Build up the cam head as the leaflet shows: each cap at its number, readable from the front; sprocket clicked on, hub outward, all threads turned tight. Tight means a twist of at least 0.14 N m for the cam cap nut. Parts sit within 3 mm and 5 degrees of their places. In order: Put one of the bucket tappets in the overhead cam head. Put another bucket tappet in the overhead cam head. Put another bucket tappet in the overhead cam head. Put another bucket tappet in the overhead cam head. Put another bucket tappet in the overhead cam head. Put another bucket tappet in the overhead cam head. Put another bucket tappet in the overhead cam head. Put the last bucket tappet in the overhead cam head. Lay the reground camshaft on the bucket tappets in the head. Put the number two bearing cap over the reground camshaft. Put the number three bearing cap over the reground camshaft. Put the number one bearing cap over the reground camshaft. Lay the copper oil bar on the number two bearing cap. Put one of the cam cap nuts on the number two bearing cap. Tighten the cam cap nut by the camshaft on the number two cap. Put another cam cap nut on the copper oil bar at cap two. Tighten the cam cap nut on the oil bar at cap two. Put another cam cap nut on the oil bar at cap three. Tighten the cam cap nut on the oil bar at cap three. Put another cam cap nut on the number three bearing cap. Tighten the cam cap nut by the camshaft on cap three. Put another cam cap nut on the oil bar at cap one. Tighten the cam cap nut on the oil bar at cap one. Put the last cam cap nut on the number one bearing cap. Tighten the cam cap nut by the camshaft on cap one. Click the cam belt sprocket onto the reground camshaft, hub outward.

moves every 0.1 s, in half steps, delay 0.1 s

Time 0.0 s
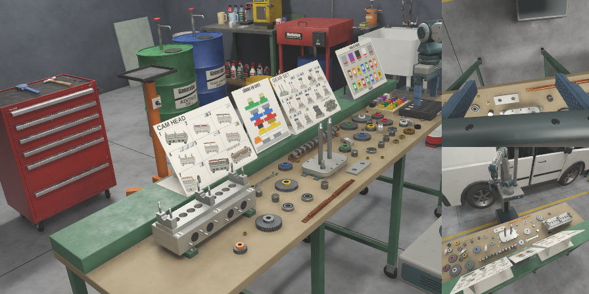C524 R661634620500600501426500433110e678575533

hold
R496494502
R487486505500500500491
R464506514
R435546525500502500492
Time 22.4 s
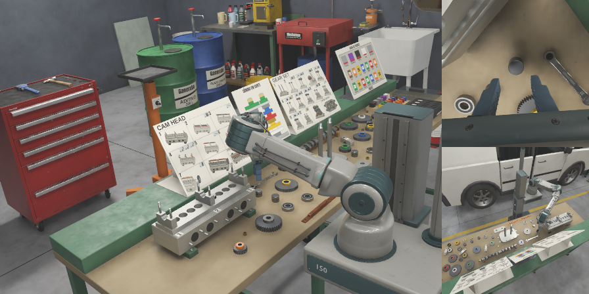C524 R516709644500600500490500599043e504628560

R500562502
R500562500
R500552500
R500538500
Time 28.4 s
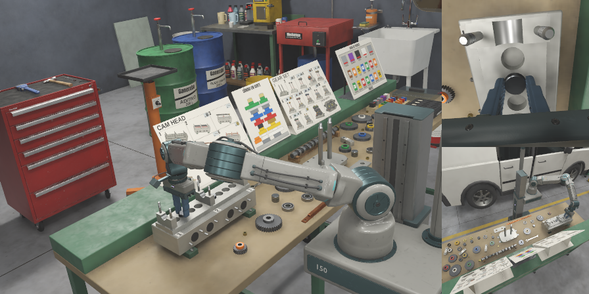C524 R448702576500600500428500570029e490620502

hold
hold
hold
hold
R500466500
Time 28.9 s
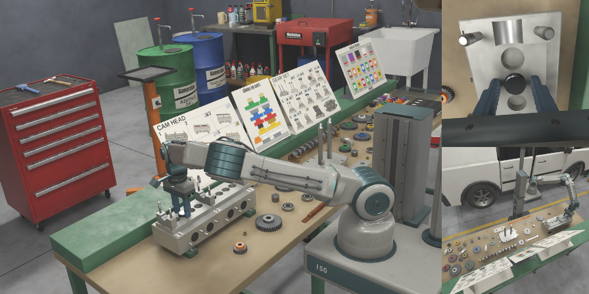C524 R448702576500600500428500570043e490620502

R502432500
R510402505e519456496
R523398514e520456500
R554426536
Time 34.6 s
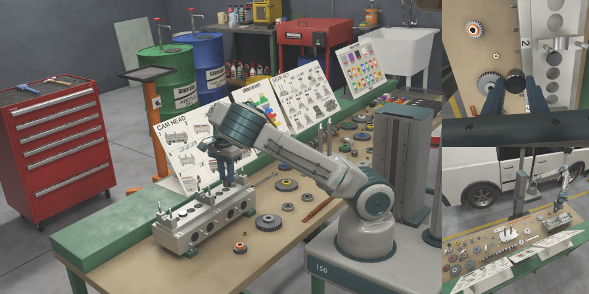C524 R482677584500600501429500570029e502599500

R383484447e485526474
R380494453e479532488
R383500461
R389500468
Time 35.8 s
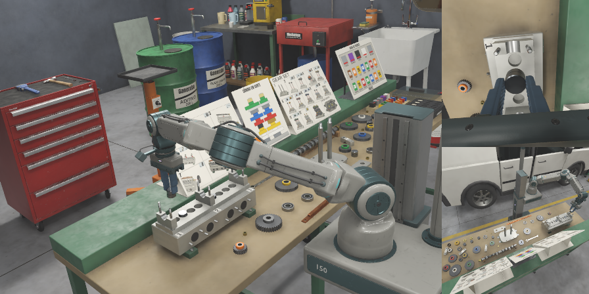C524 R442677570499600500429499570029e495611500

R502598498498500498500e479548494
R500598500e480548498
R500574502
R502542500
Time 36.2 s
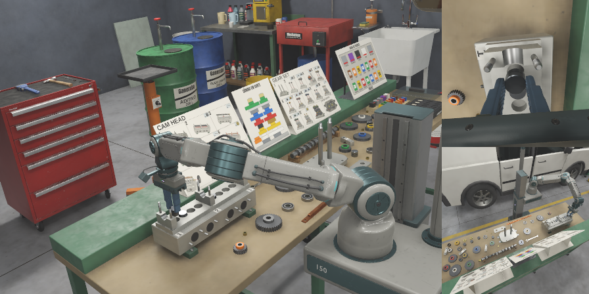C524 R442696570501600500429501570029e491620499

R502516500
hold
hold
R500498500
hold
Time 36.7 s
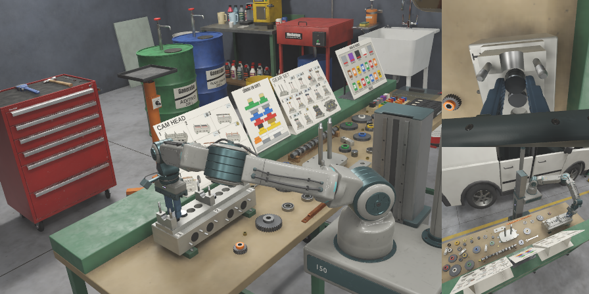C524 R442698570500600500429500570029e490621499

hold
R500512500
R500524500
R500522500
hold
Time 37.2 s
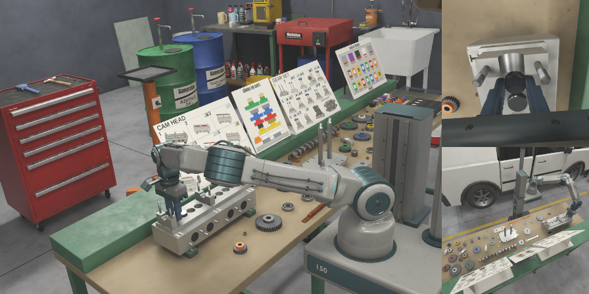C524 R442702570501600500429501570029e490622499

hold
R500502500500500500514
R500500500
hold
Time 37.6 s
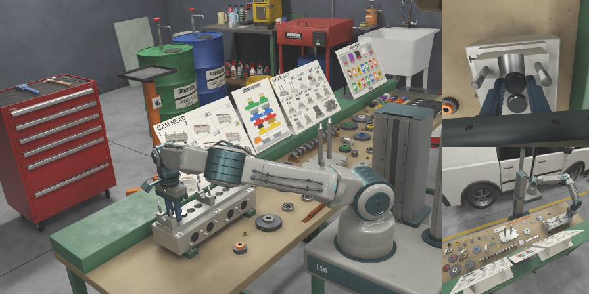C524 R442702570500600500429500570043e490622499

hold
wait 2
R500472500
R502442500
R504410502
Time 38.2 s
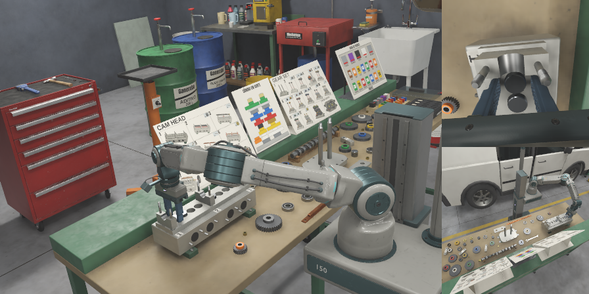C524 R442698570500600500429500570043e491619499

R511402509e518458502
R535422532e517464510
R560454555e516468520
R581478573500500500500e512472534
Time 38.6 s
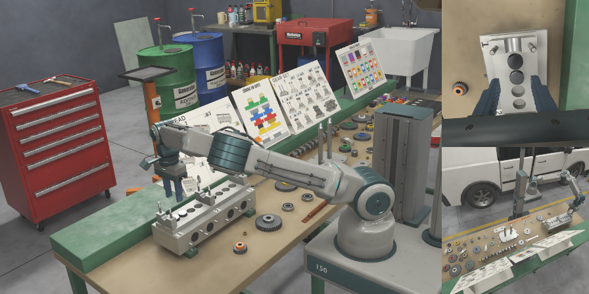C524 R447681574500600500429500570043e494611502

R590490582e510478541
R595496585e509482549
R595496587e510484555
R595496585e512486560
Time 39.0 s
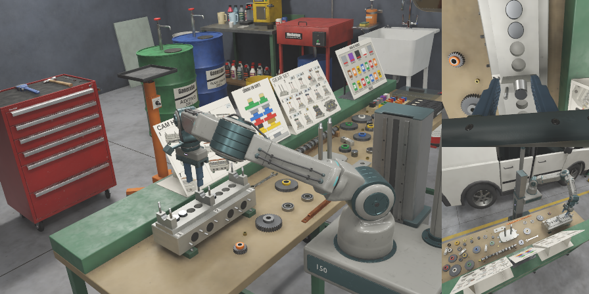C524 R465679591500600500429500570043e496607511

R593496584e513490562
R592496582e515492566
R588496580e517494566
R572496564e514496554
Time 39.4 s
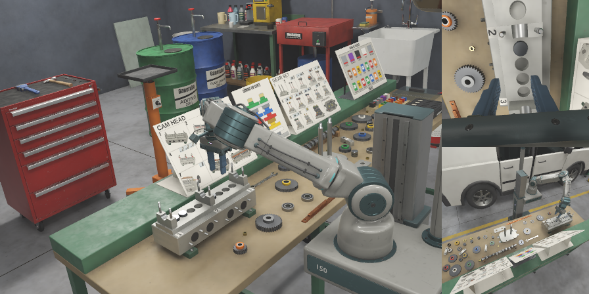C524 R485678608500600500429500570043e500605525

R550498544e510500539
R524498521
R507500507
hold
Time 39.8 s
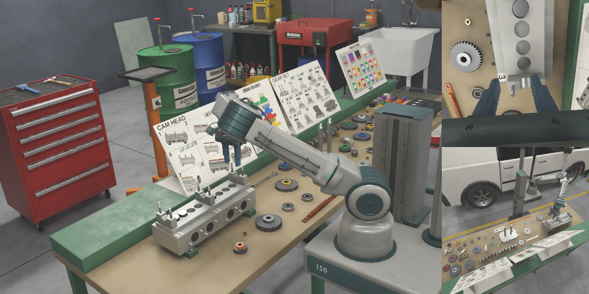C524 R493678616500600500429500570043e501604530

hold
B499500500
B494500500
B487500500
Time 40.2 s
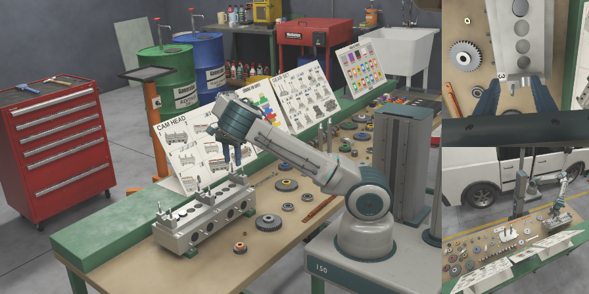C524 R494678617500600500429500570043e501605531

B480500500
B474500500
R502500500 B467500500
B461500500
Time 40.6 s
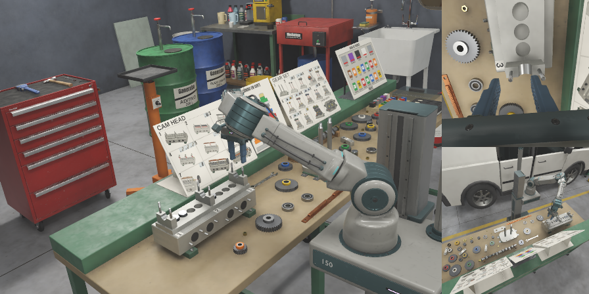C524 R501678624500600500429500570043e508605538

B455500499
B450500499
B445500500
B440500500
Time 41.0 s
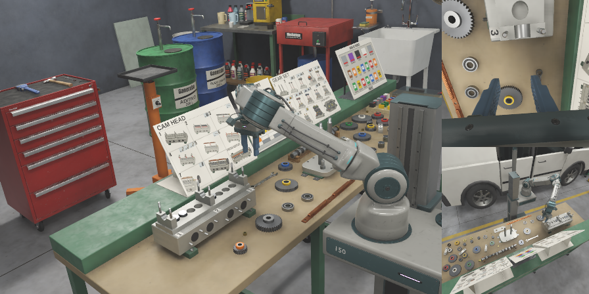C524 R515678639500600500429500570043e522605553

B436500500
B432500500
B430500500
B427500500
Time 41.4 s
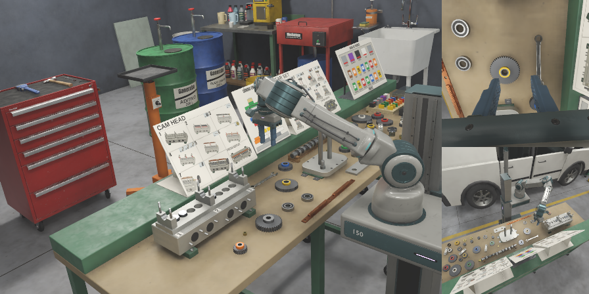C524 R534678660500600500429500570043e541605573

B425500500
B424500500
B424500500
B424500500
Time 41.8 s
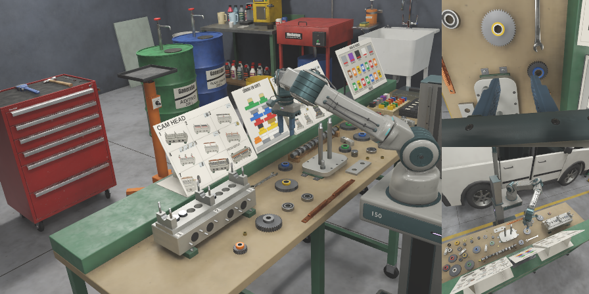C524 R555678683500600500429500570043e563605596

B425500500
B426500500
B428500500
B430500500
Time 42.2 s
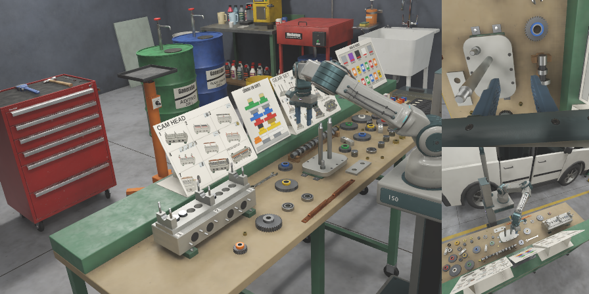C524 R577678705500600500429500570043e584605619

B433500500
B437500500
B442500500
B446500500
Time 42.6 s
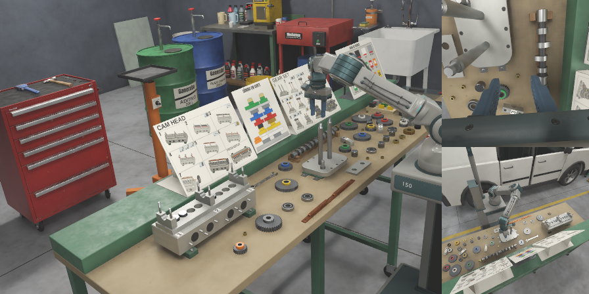C524 R595678725500600500429500570043e602605638

B451500500
B457500500
B463500500
B469500500
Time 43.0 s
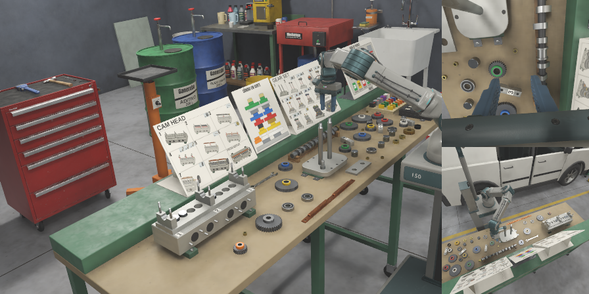C524 R607678738500600500429500570043e615605652

B476500500
B483500500
B489500500
hold
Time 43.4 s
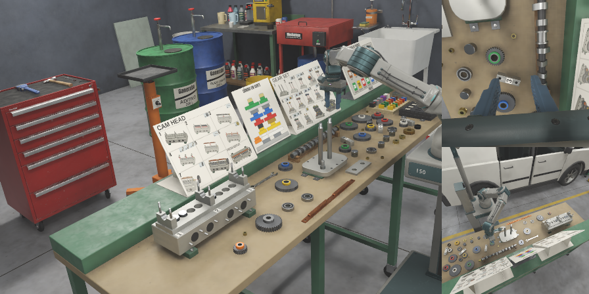C524 R613678744500600500429500570043e620605658

hold
hold
hold
hold
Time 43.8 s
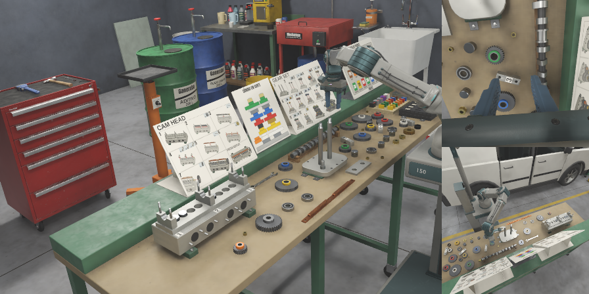C524 R613678744500600500429500570043e620605658

R520512516
R542524537
R568538560
R581546571e516526574
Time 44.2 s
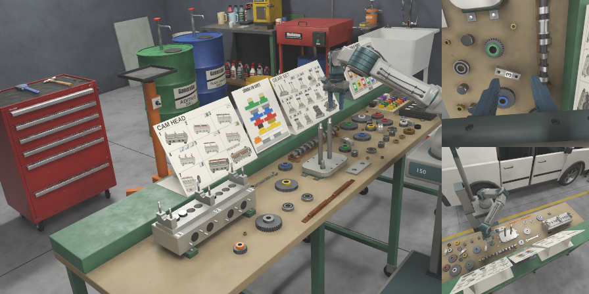C524 R621682751500600500429500570043e622606665

R590552578e519534585
R590554578e527536587
R590552580e535534588
R590552578e541538587
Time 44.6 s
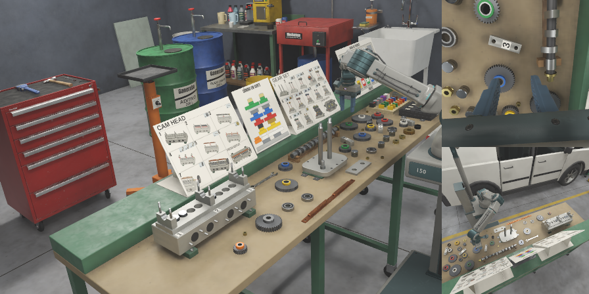C524 R639693767501600500429501570043e627613683

R590550578e545542587
R590552578e551548586
R592552578e559550585
R592554578e568552582
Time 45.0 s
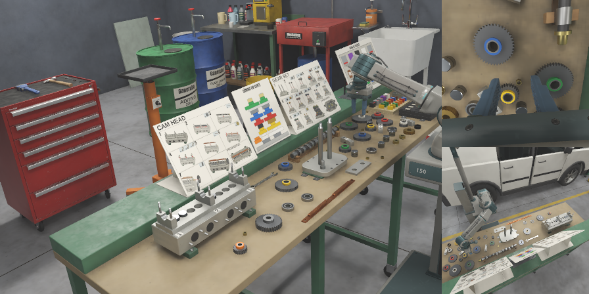C524 R658704784501600499429501570043e638623702

R590552578e576556581
R585552573e581556573
R561548551e559550551
R533538528
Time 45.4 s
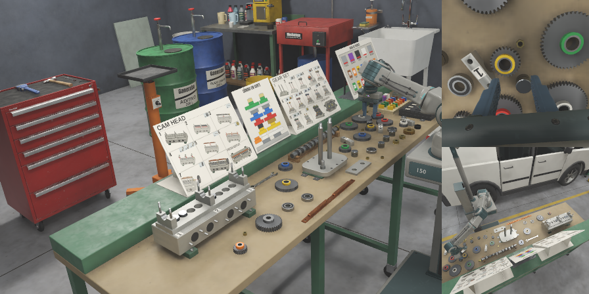C524 R675715799500600499429501570043e653635716

R509520509
hold
hold
hold
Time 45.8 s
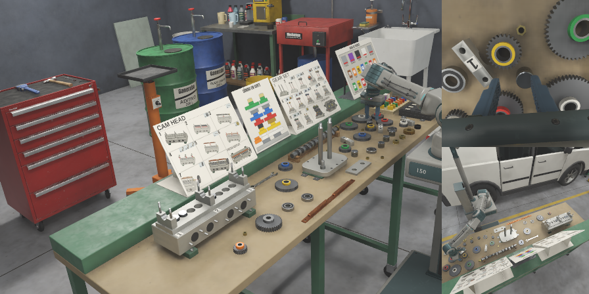C524 R676718800500600500429500570043e654637718

hold
R494508515
R491520527
R493532523
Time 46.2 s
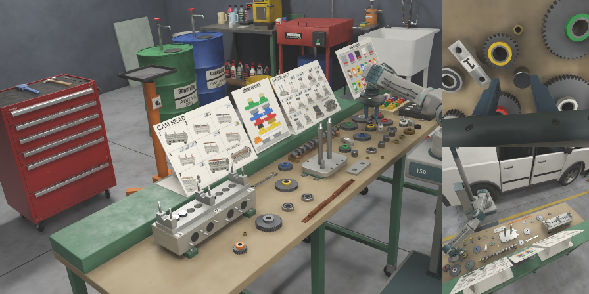C524 R675719803501600500429500570043e657640719

R497532510
R500520500
hold
hold
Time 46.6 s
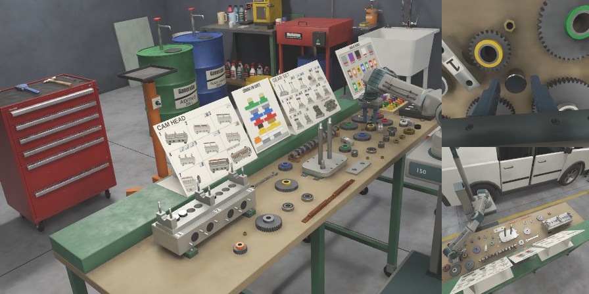C524 R675724804500600500429500570043e658643720

R498498500500500502460
R500500500500500502460
R500500500500500500460
R500500500500500500490
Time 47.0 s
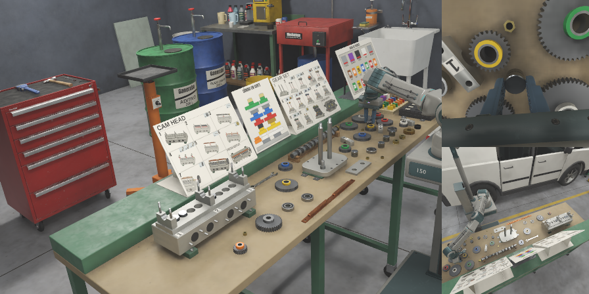C524 R675724804500600500429500570029e658643720

R500500500500500500490
R500500500500500500490
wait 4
R500468500
R496438496
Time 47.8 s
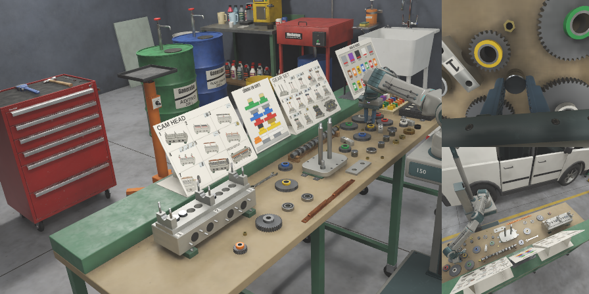C524 R675724804500600500429500570029e658642720

R478414478
R456414457e444438456
R432422436e422436435
R418436421
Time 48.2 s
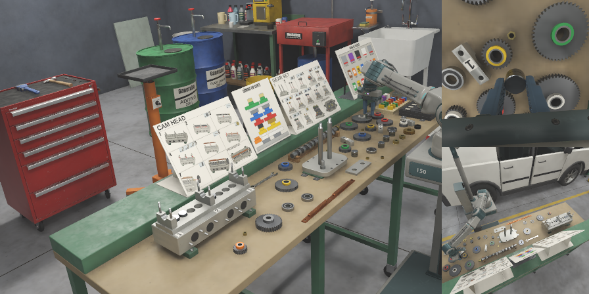C524 R669707798500600500429499570029e648629712

R411442412
R411444410
R409444412e437448409
R411444412e444456407
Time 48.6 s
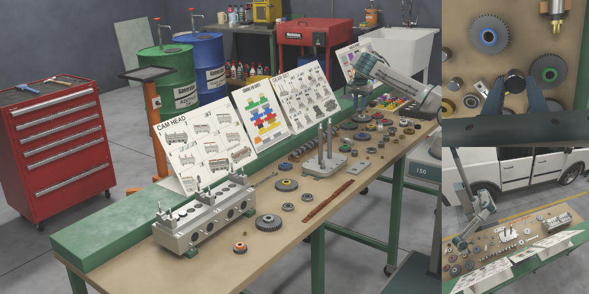C524 R651695780500600500429499570029e634616693

R409444412e452458404
R411444412500498500500e462458405
R411444412e468462406
R414446416
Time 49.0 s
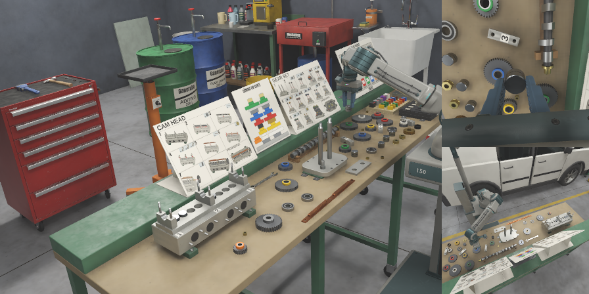C524 R632683762500600501428499570029e625607673

R431458432
R453470453
R477484475498500500500
R491494491
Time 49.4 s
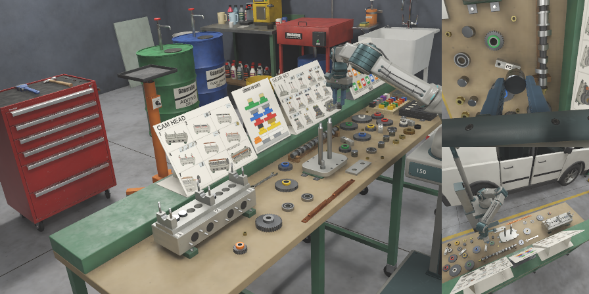C524 R619675749500600500428499570029e623603662

hold
hold
hold
B505500500
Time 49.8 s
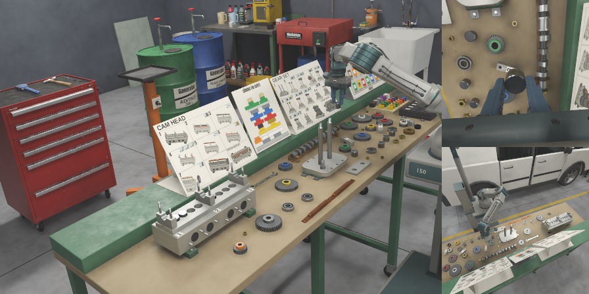C524 R619675748500600500428500570029e623603662

B513500500
B523500499
B533500499
B542500499
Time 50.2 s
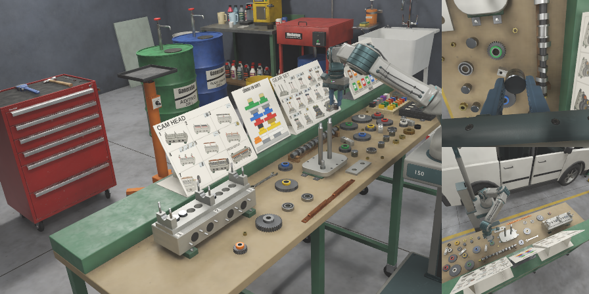C524 R613675743500600500428500570029e617603656

B550500499
B556500498
B562500498
B567500498
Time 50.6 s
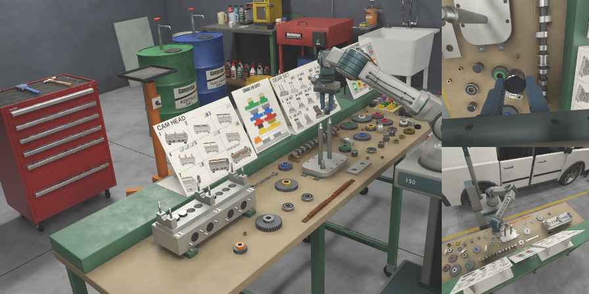C524 R598675726500600500429500570029e602603640

B571500498
B572500497
B572500497
B571500497
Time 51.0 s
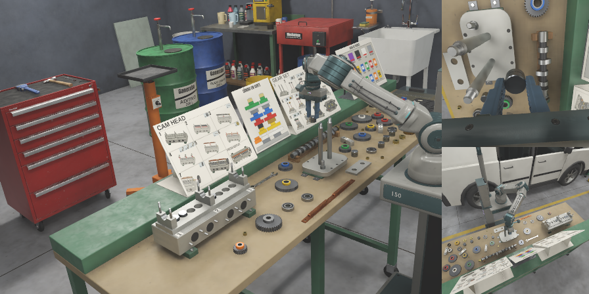C524 R578675705500600500429500570029e581603619

B569500497
B566500498
B561500498
B554500498
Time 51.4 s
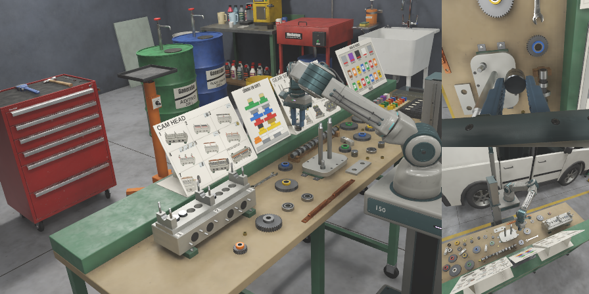C524 R559675686500600500429500571029e562603599

B547500498
B539500499
B530500499
B520500500
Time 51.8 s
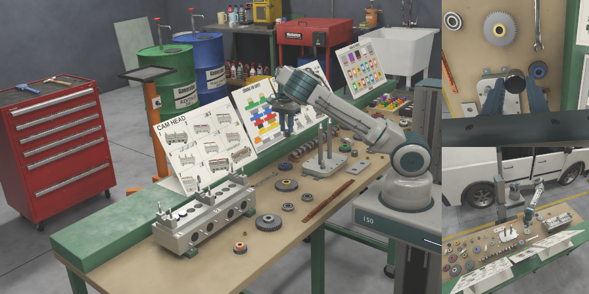C524 R548675674500600500430500571029e550603587

B511500500
hold
hold
R498500498
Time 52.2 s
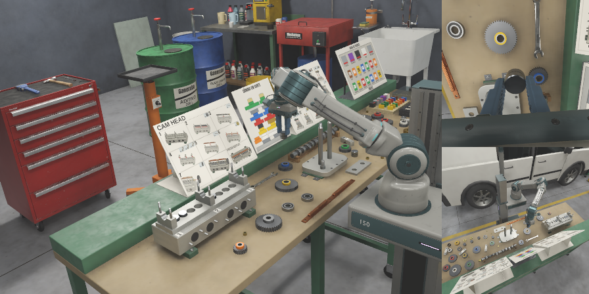C524 R546675672500600500430500571029e549603586

R480500480
R456500459
R430498436
R414498422e480502427
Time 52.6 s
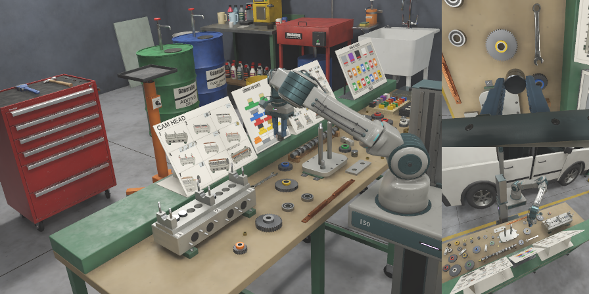C524 R538675665500600500430500571029e547602578

R407498414e478506423
R405500411e482508426
R405500411e487508432
R407500412e489512436
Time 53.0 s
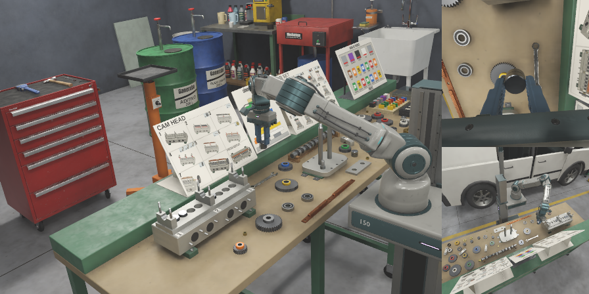C524 R519675646500600500430500571029e543603563

R407500414
R407500414
R405500413500498500500
R405500411e489522457
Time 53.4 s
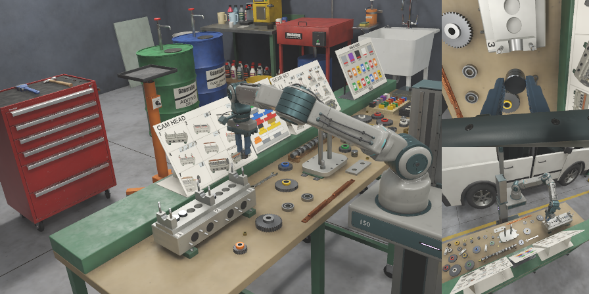C524 R499675628500600500429500571029e541606552

R407500412e488526462
R412500418e489526471
R431500434e492520483
R451498452e495512489
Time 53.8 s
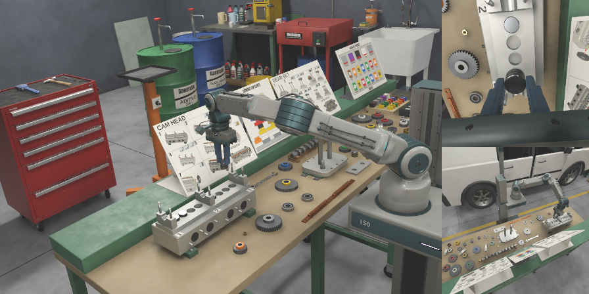C524 R481675611500600501429500571029e539611545

R477500475e496508496
hold
hold
hold
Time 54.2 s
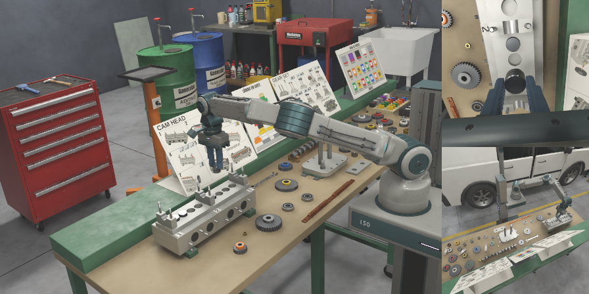C524 R478675608500600500429500571029e539613545

R500532500
R500570498
R500598496
R500598498e483542492
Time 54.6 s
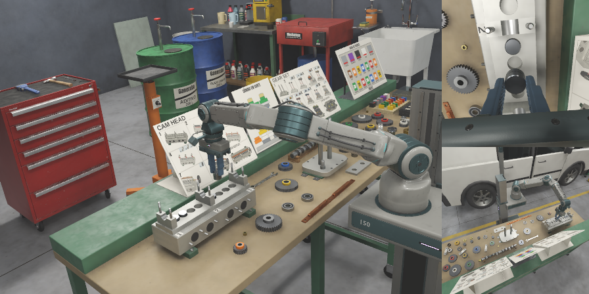C524 R478687608500600500429500571029e537617544

R502574500e487536495
R500542500e492522497
R500516500
R502504500
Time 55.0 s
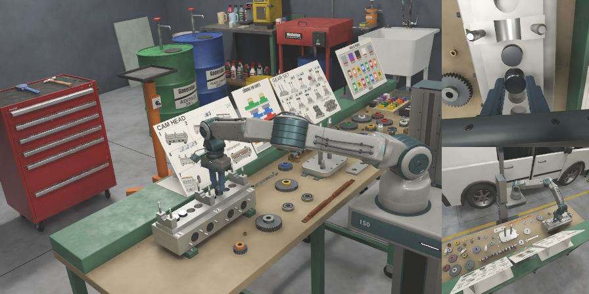C524 R478698608500600500429500571029e535622543

hold
hold
R502510500
R502522502
